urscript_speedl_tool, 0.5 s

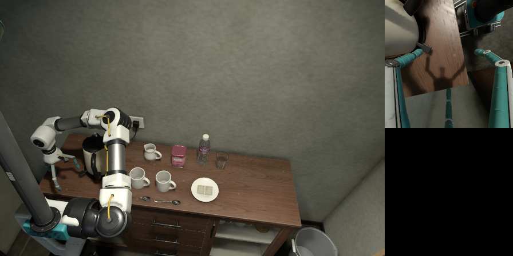R -596 1194 779, 1 100 0, -78 1 -63, 149, tips 0 -81 199, 70 40 200, -70 40 200. Base. Camera 1289, 4 72 70, 100 -6 0

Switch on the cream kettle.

speedl(in_tool([0.001, 0.001, 0.019, 0.00, 0.00, 0.00]), a=5)
rq_move(37)
set_thumb([0.000, 0.000, 0.000])
set_index([0.000, 0.000, 0.000])
set_middle([0.000, 0.000, 0.000])
set_base([0.000, 0.000, 0.000])
